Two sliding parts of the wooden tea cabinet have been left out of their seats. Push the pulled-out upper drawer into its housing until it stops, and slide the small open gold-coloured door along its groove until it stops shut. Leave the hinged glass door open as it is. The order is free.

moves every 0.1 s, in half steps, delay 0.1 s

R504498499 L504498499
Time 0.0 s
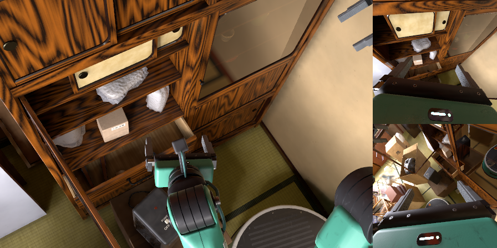C565 R619711412430567475496531595110e695749386 L513712338491558581600504509110e557735228

R504502499 L503502497
R503514497e500516500 L503514497e498516500
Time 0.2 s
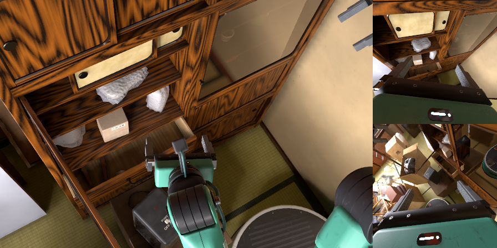C565 R619711412430567475496531595110e695749387 L513712338491558581600503509110e557735228

R503530497e498532500 L503528497e496532501
R504544499e500544500 L502542500e498544500
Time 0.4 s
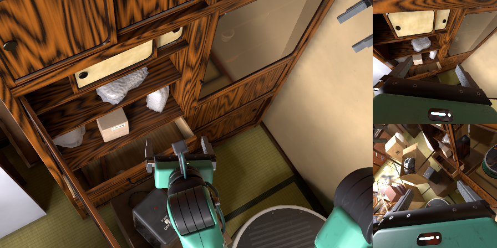C565 R619713412430567475496531595110e695750386 L513715338491558581600503509110e557736228

R502552500e505548495 L502550500e504546501
R504550499e503546495 L504548499e504546501
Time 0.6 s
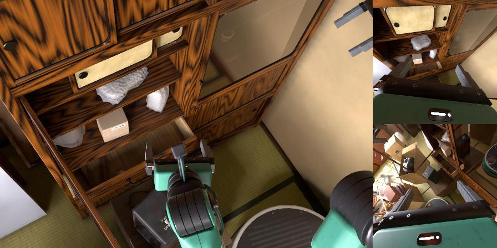C565 R619718412430567475496531595110e695755386 L513720338491558581600503509110e557741228

R503542497e501544498 L504542499e502544500
R503538497e499540502 L503538497e498540500
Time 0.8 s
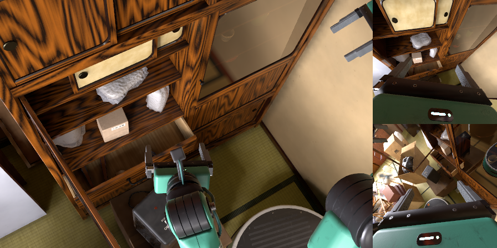C565 R619724412430567475496531595110e695760385 L513725338491558581600503509110e558746228

R503540497e500542502 L503540497e498542500
R504540499e499542502 L504540499e496542501
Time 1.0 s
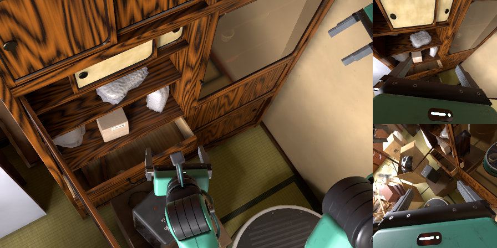C565 R619728412430567475496531595110e696764385 L513730338491558581600503509110e558750228

R502540500e498542500 L504540499e498542500
R502538500e498540500 L504538499e498540500
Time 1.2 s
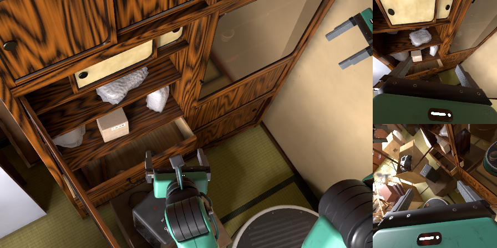C565 R619733412430567475496531595110e696769385 L513734338491558581600503509110e558755228

R503530497e497536505 L503530497e492538502
R503516497e494526508 L501516498e486528501
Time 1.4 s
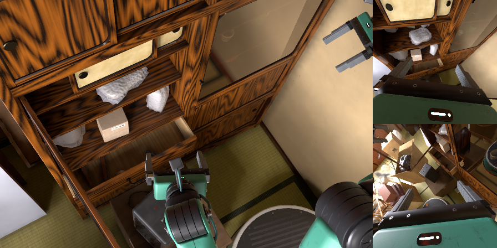C565 R619737412430567475496531595110e695773385 L513738338491558581600503509110e558759228

R504504499
hold
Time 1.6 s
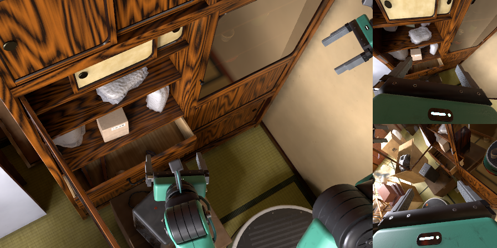C565 R619738412430567475496531595110e695776386 L513740338491558581600503509110e557763228

hold
hold
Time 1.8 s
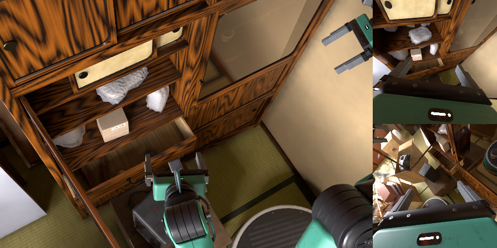C565 R619738412430567475496531595110e695776387 L513740338491558581600503509110e557763228

L504498501500500500460
L504500509502498500460
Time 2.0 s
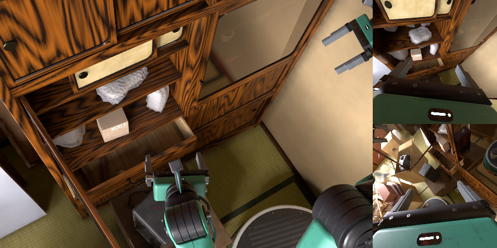C565 R619738412430567475496531595110e695776387 L513740338491558581600503509110e557763228

L505500521504498501460
L506502540506496501460
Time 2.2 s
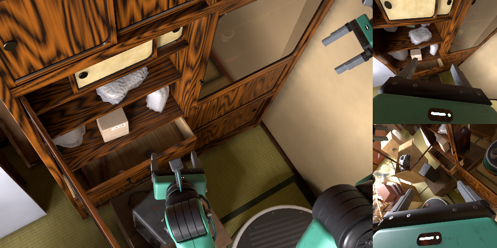C565 R619738412430567475496531595110e695776387 L513740339490557582599503510073e556763229

L507502560508494500460
L507504579510490500460
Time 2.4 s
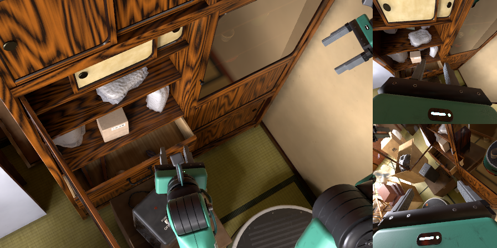C565 R619738412430567475496531595110e695776387 L514740344489555583599503511034e555764230

L508506591512490499474
L508506599514490499500
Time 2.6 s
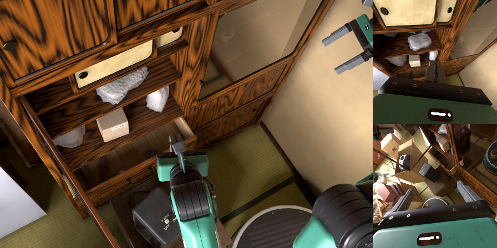C565 R619738412430567475496531595110e695776387 L514741353486552584599502515000e552765235

L508506601514488499500
L508506599514488499500
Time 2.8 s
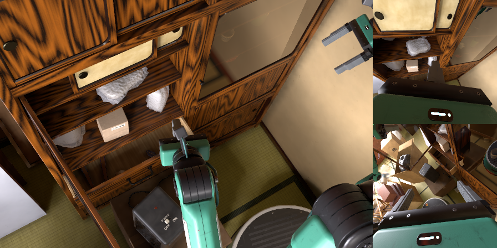C565 R619738412430567475496531595110e695776387 L515742364483548586598501518000e548768241

L505508598514488499500
L504510598516490498500
